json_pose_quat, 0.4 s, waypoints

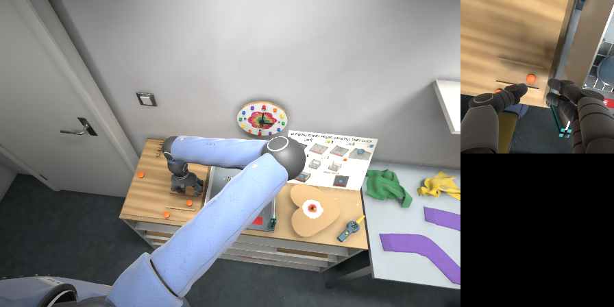R 622 -244 141, 2 -3 -100, 14 -99 4, 37, tips 0 -30 177, 15 29 178, -15 29 178. Base. Camera 131 -499 1312, 52 6 -85, 11 -99 0
{"arm": {"position": [0.622, -0.244, 0.141], "rotation": [0.018, 0.997, 0.068, 0.011], "gripper": 0.037, "thumb": [0.000, -0.030, 0.177], "index": [0.015, 0.029, 0.178], "middle": [-0.015, 0.029, 0.178]}, "base": [0.000, 0.000, 0.000]}

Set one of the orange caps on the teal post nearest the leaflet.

{"arm": {"position": [0.607, -0.228, 0.066], "rotation": [0.009, 0.996, 0.087, 0.000]}}
